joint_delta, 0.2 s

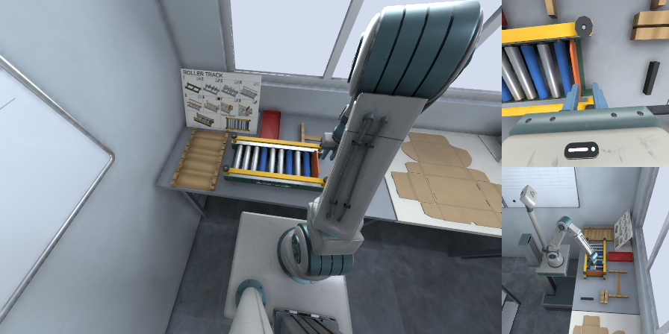R joints -10 22 -29 125 17 37 -32, 442 -107 148, 1 0 -100, 0 -100 0, 25. Torso joints 556. Base. Camera -10 161 732, 52 7 -85, 14 -99 0

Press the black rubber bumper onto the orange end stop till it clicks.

R581500494484497517419500 B500500500
